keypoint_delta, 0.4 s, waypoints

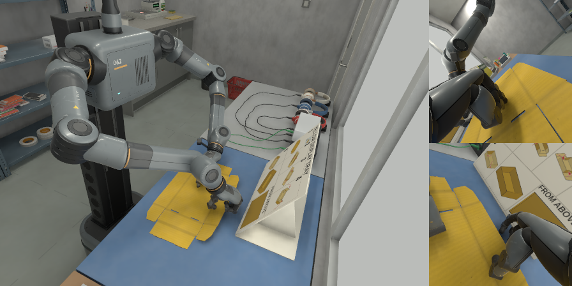R 103 710 638, -11 99 5, 98 11 15, 33, tips 17 11 112, 27 79 113, 6 44 75, -13 40 67. L 15 707 747, -7 87 -49, 37 48 79, 0, tips 24 -43 81, 23 -47 124, 6 -44 75, -13 -40 67. Camera 1541, 6 56 82, 100 -10 0

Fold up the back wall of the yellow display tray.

R487505501498500499507500500t500500500i500503500m500500500r500499500 L503513501502501504502502503t500499500i499514493m500500500r500500500
